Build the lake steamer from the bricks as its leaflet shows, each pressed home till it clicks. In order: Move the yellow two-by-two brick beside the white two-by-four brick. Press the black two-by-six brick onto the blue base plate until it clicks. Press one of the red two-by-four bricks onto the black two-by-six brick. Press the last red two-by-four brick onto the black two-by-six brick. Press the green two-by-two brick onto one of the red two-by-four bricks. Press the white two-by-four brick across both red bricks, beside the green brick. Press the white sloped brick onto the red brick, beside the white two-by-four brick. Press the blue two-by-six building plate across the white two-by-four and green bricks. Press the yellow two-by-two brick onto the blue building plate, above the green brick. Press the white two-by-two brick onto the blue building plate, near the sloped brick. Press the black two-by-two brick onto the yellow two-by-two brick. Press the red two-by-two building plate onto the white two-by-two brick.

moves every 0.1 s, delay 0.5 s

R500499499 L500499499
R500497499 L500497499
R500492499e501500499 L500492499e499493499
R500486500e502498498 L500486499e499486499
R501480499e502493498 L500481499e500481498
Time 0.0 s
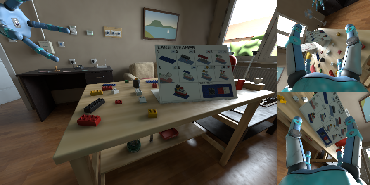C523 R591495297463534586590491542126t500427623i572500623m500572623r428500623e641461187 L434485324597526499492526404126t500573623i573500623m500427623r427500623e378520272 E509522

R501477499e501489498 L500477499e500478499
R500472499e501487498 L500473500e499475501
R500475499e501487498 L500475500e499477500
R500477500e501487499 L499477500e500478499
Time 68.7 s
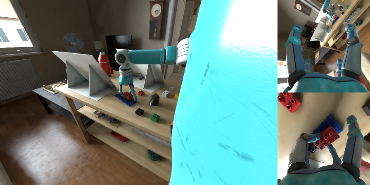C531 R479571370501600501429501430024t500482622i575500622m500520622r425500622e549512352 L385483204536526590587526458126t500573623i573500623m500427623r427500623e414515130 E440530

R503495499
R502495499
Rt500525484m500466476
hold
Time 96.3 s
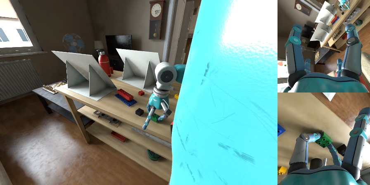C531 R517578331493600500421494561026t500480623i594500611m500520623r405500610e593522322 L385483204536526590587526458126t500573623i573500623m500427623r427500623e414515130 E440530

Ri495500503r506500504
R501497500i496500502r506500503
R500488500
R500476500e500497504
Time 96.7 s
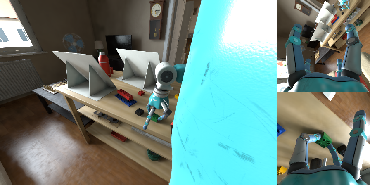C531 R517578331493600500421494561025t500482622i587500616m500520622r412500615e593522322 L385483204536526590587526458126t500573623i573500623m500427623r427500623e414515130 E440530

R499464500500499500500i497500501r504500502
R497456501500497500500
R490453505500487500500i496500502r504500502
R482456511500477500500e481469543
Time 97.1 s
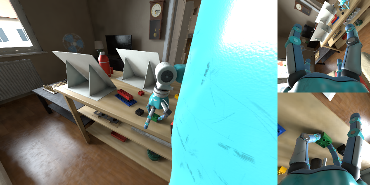C531 R517578331493600500421494561025t500482622i581500620m500520622r418500619e593522322 L385483204536526590587526458126t500573623i573500623m500427623r427500623e414515130 E440530

R472467517500473500500e471470545
R464479522500473500500
R459489525499473500500
R457495527500473500500
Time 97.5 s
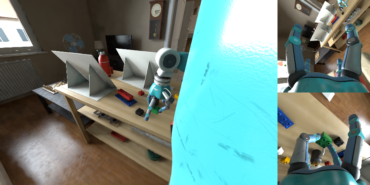C531 R517564331493600500420494559025t500482622i578500621m500520622r422500621e592519326 L385482204536526590587526458126t500573623i573500623m500427623r427500623e414515130 E440530

R457499527500473501500
R458499526500472501500
R460499528500472501500
R466500531501473501500
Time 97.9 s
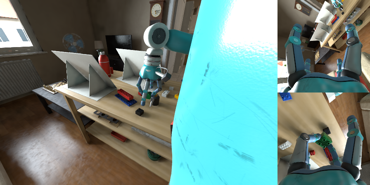C531 R505550338493600498403494525025t500482622i576500622m500520622r424500622e580508343 L385482204536526590587526458126t500573623i573500623m500427623r427500623e414515130 E440530

R489503533501473501500
R511508532501472500500
R518521522501475500500
R513531511500479501500
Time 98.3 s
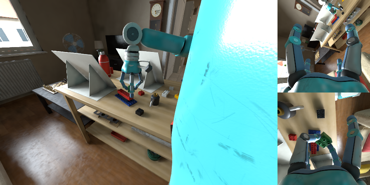C531 R484549351495600495403494478025t500482622i575500622m500520622r425500622e556507353 L385482204536526590587526458126t500573623i573500623m500427623r427500623e414515130 E440530

R506530504500487500500
R502522500
R500511499
hold
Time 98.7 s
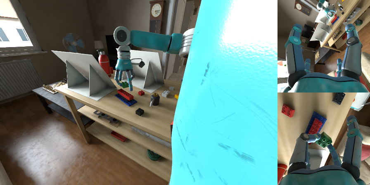C531 R480551363497600494417494445025t500482622i575500622m500520622r425500622e553504355 L385483204536526590587526458126t500573623i573500623m500427623r427500623e414515130 E440530

hold
hold
R502500498501501500500
R504502497502502500500
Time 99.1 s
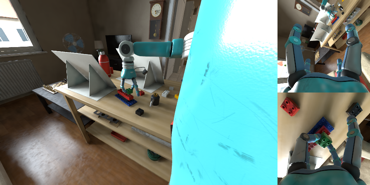C531 R483563366499600493430494429025t500482622i575500622m500520622r425500622e555507353 L385483204536526590587526458126t500573623i573500623m500427623r427500623e414515130 E440530

R503503498
R501503500
R500503500
R500502500
hold
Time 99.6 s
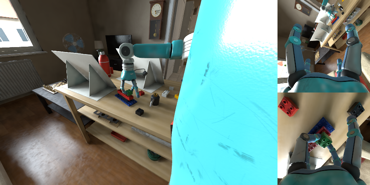C531 R483565366498600494429494430025t500482622i575500622m500520622r425500622e555507353 L385482204536526590587526458126t500573623i573500623m500427623r427500623e414515130 E440530

hold
hold
hold
R500497499
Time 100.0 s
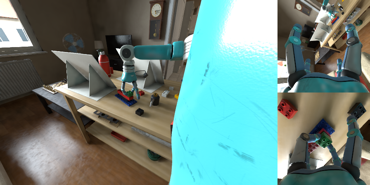C531 R484566365498600495428495431025t500482622i575500622m500520622r425500622e556508353 L385483204536526590587526458126t500573623i573500623m500427623r427500623e414515130 E440530

hold
R499498500
R499500500
hold
R501500499
hold
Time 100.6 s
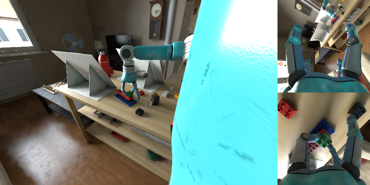C531 R483566365498600495428495430025t500482622i575500622m500520622r425500622e555508353 L385482204536526590587526458126t500573623i573500623m500427623r427500623e414515130 E440530

R502500499
R502500500
R501500501
R500500501
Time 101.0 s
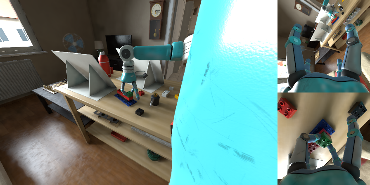C531 R483567365498600495428495431025t500482622i575500622m500520622r425500622e555508353 L385482204536526590587526458126t500573623i573500623m500427623r427500623e414515130 E440530

R499500500
hold
R500503499
R501507499
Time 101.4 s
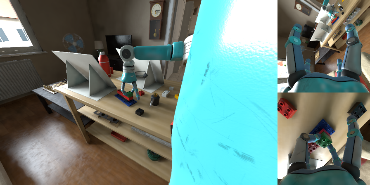C531 R483567365498600495428495430025t500482622i575500622m500520622r425500622e555508353 L385483204536526590587526458126t500573623i573500623m500427623r427500623e414515130 E440530

R501511499
R501514499
R501513499
R501511499
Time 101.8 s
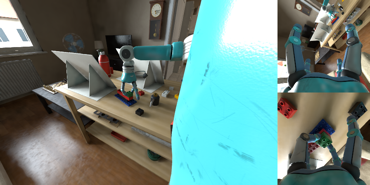C531 R483567366498600495428495431025t500482622i575500622m500520622r425500622e555508353 L385483204536526590587526458126t500573623i573500623m500427623r427500623e414515130 E440530

R501506499
R501501499
R501501499
hold
